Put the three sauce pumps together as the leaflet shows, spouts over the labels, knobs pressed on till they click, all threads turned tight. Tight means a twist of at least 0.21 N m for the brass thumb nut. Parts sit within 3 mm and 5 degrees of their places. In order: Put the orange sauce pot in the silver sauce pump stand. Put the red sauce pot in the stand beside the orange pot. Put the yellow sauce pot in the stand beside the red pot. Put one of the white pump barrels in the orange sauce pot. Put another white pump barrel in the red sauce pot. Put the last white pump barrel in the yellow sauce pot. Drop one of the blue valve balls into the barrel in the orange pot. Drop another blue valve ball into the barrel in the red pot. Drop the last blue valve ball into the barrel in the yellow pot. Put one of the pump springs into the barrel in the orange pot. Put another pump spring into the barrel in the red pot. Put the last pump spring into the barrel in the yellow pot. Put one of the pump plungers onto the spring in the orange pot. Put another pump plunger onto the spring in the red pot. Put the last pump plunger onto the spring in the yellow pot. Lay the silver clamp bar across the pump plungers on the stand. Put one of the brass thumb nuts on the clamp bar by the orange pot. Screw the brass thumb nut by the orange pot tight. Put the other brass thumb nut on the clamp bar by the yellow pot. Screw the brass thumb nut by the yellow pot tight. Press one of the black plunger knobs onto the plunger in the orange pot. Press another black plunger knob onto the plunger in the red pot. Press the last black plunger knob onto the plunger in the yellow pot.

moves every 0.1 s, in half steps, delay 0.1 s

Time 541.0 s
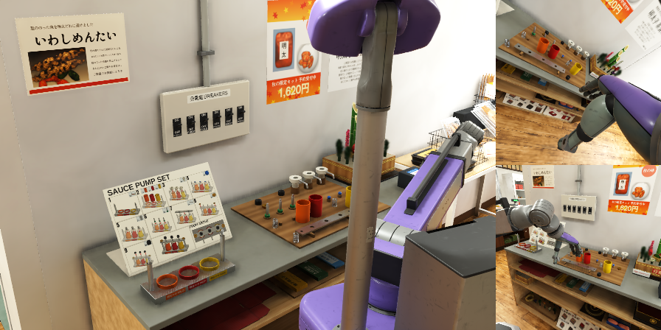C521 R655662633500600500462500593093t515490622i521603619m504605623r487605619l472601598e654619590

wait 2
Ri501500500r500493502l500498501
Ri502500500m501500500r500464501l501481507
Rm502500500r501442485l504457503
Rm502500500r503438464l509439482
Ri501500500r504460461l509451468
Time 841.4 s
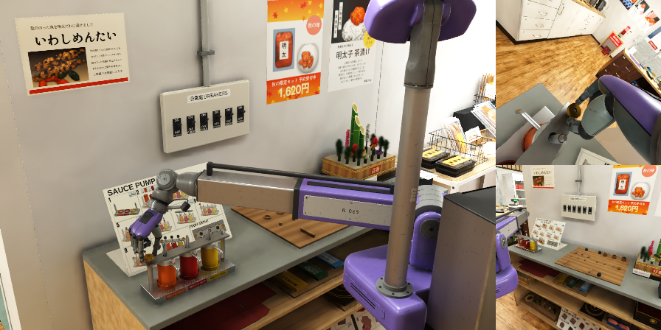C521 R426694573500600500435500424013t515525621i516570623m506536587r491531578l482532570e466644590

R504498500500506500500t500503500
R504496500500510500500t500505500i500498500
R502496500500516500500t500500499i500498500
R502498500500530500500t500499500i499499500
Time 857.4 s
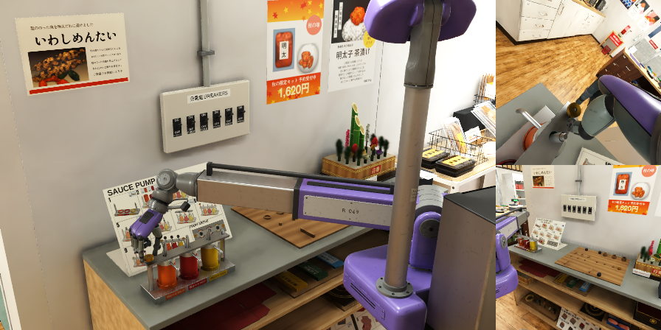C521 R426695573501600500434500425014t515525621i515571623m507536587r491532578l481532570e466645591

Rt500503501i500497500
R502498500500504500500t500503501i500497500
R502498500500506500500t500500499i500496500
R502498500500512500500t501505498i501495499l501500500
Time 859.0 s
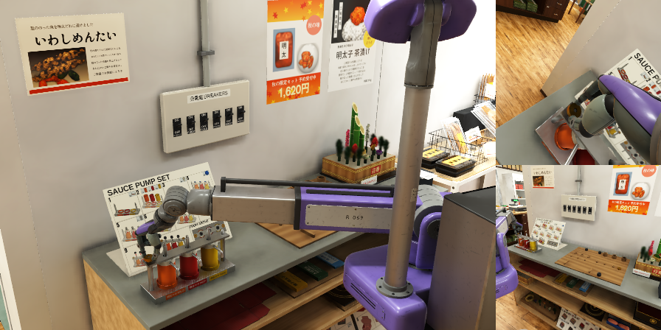C521 R427695573501600499422501562004t514529622i517566623m507532575r492529568l483530559e476645558

R502498500502610498500t507523491m500500497r500500496
R502498500502610498500
R500496498502586498500
R500496500502548498500
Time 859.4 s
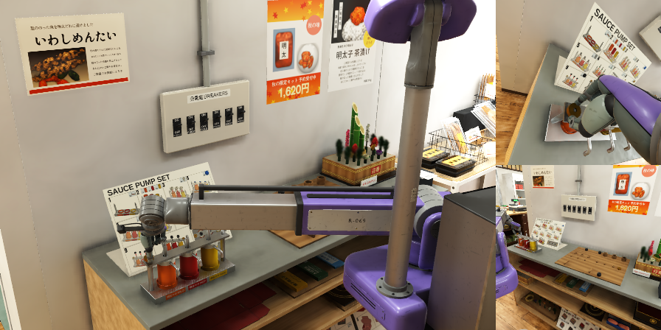C521 R427695573500600499484501599004t515529622i517566623m507532571r492529565l483531557e461645547

hold
hold
hold
R500498502500496498500t503512496i500489497r500500499
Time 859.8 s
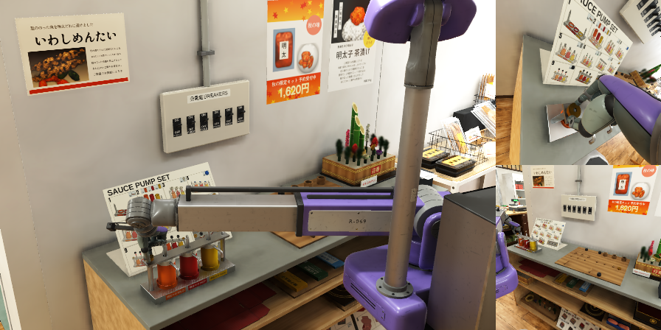C521 R427695573500600500505500600004t515529622i517566623m507532571r492529564l483531557e455645546

R500498502500488500500t499500500i500499500r500500501
R500496502500470500500t500499500i500501500r499500500
R500496502500452500500r500500499
R502498502498426500500t501500500i501501500r500500499
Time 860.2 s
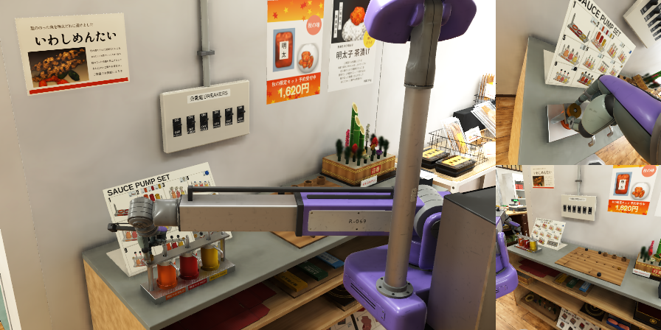C521 R427695573500600500496500600007t515527622i516567623m507532571r492529565l483531557e457645546

R502498502498404500500t500500499
R502498500500392500500t499498499i500503500
R502498500500390502500i500502500
R502498502498390502500i500501500
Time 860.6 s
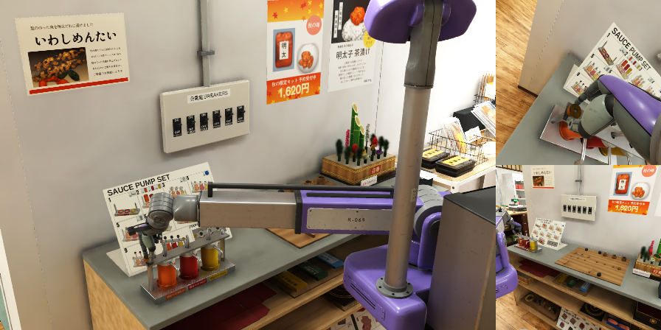C521 R426695573501600500441501580010t516525622i517569623m507532571r492529565l483531557e471644553

R502498502498390502500t500498500i499500500m500501506r500500503l500499504
R502498502498390502500t500498501i499501500m500502509r499501507l500500504
R500498502498388502500t500499501i498501500m500502509r499501505l500501509
R500498502496390502500i499501500l500501505
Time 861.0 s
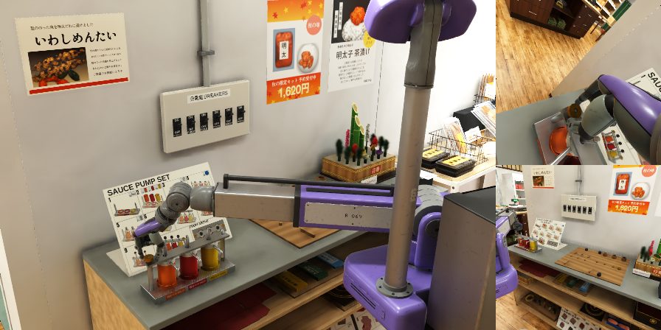C521 R426695573502600501402502519013t515523621i516570623m507532576r492529568l483530559e479645568

R500498500496390502500i499501500m500501503r500501503l500500506
R502498500496388500500m500501503r500501503l500500505
R500496500496394500500m500501503r500501503
R500496502496428500500m500501503r500501503l500501503
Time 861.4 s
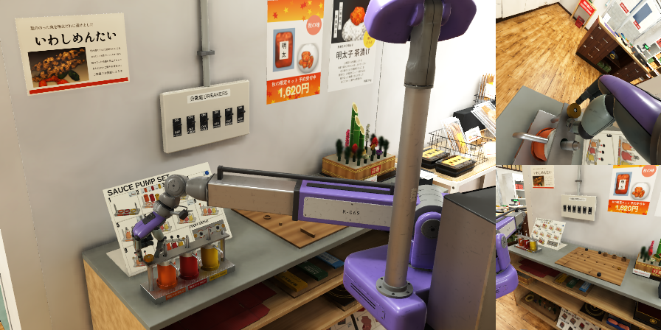C521 R426695573501600501415501448015t515523622i515572623m507534581r492530574l482531566e472645585

Rm500501503r500501503l500501502
Rm499501503l500501502
Rm499501503l500501502
hold
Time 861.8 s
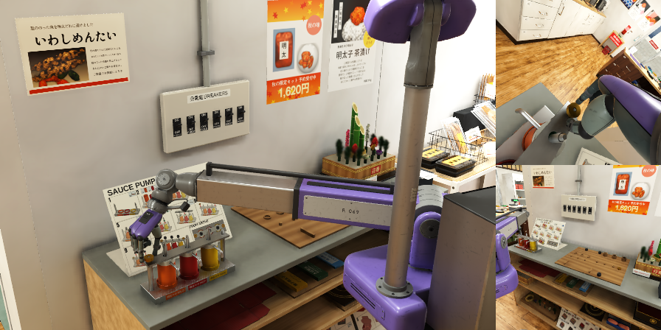C521 R426695573501600500435501424015t515523622i515572623m507535585r492531577l482532569e466645591

R502498498t500504500i500497500m500501501
R504498498t500506500i500496500
R504498498500502500500i500495500
R504498498500504500500t500505500i500495500
R502498498500504500500t500501500i500499500
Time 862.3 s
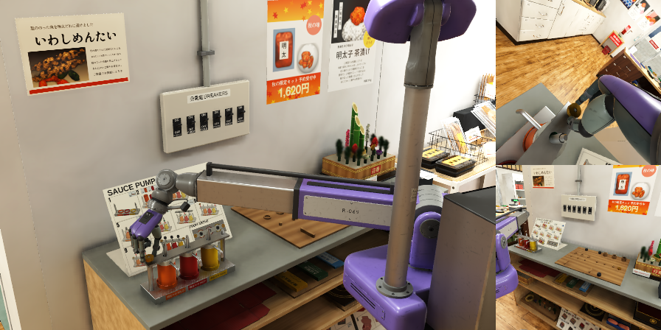C521 R426695573501600500435500424010t515527622i515569623m506536587r492532578l482532570e466645591

R502498500500504500500t501509497i501490498m500499498r500499498l501500500
R502498500500508502500t503519493i503481496m500498496r500499496l501499496
R502498500500512502500t503525490i504475493m500498496l502499496
R502496500500522500500m500498496r500499496l502499496
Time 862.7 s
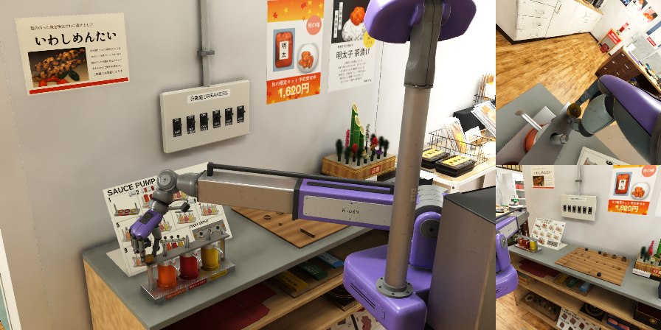C521 R426695573501600500432500426008t515528622i515567623m506536586r492531578l482532570e467645590

R502498500500538500500i504475493m501498496r500499496l502500496
R504498500502560500500m501498496r500499496l501499496
R504498500502584500500t504525490m500499496r500499496l501499496
R504498498502600500500m500499496r500499496l500499496
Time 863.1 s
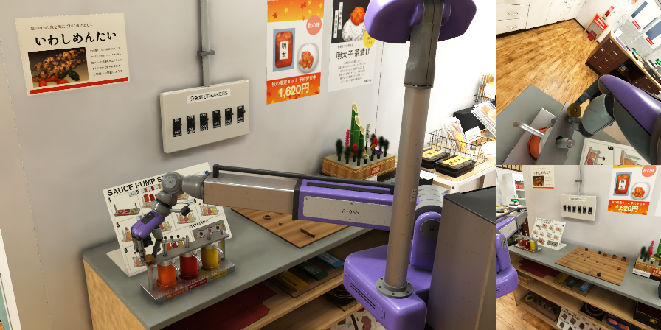C521 R426695573501600500416501446005t514529622i517566623m507533580r492530573l484531563e472645586

R504498500502606500500t506524490m500499496r500499496
R504498500502606500500m500499496r500499496l500500498
R504498498502608502500t507524490m500499496r500499496l500501498
R504498498502610500500
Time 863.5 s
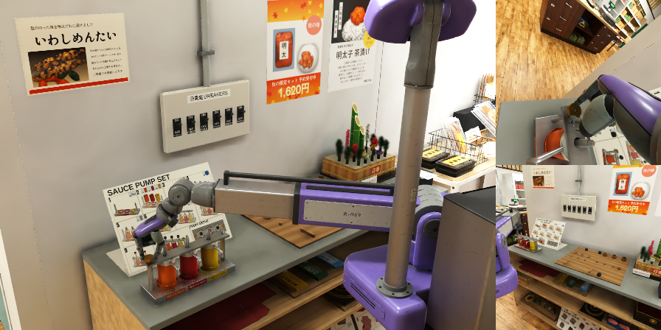C521 R426695573501600499401502512004t513530622i518566623m507532575r492529568l483530559e479645571

R504498498504610500500m500500497r500500496l500501499
R502498498504608498500
R502498498502610498500
R502498500502610498500t506524490m500501498r500500498
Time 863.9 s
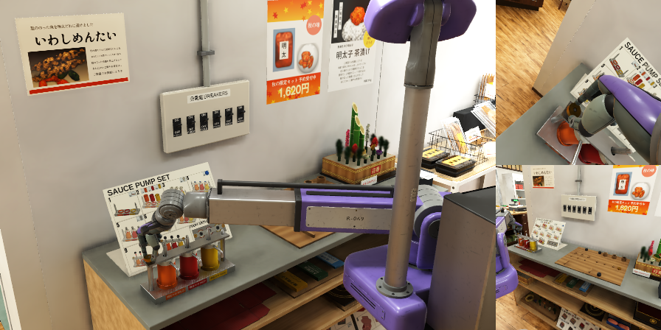C521 R427695573500600499435501576004t515529622i518566623m507532572r492528565l483531557e473645554

R502498500502610498500
R502498498502588498500
R502498498502546498500
hold
